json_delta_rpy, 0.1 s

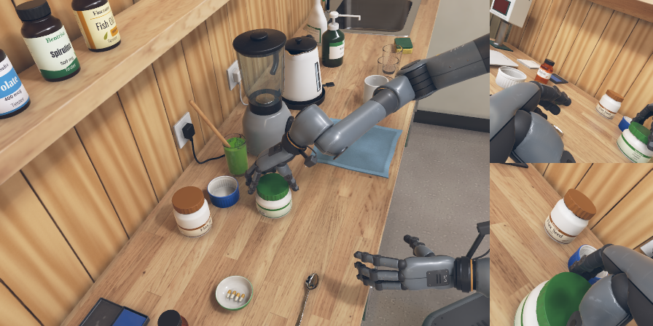R 656 -390 988, 0 -1 -100, 89 -45 0, 96, tips 17 -13 122, 29 105 124, 6 106 125, -13 40 64. L 531 -83 1017, 17 -90 -39, -98 -12 -14, 96, tips 17 20 118, 30 -113 120, 6 -114 121, -19 -114 117. Camera 905 314 1721, -19 -74 -65, -93 34 -11

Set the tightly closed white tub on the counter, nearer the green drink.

{}
